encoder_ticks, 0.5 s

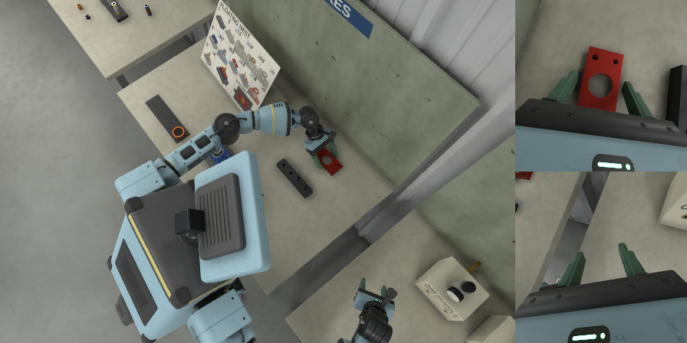R joints 103 85 -58 107 -77 64 -15, 530 -415 123, 52 39 -76, 59 -81 0, 58. L joints 121 14 -98 41 -48 64 -66, 709 60 17, 8 -64 -76, -99 -13 1, 77. Torso joints 338. Base. Camera 210 -311 1390, 16 33 -93, 85 -53 -4
3224,3010,1389,3267,1167,2780,1878,58,3426,2210,937,2517,1505,2779,1300,77,338,0,0,2048

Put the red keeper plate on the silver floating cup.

3224,3011,1389,3268,1168,2780,1878,58,3443,2224,938,2541,1503,2784,1317,52,338,0,0,2048
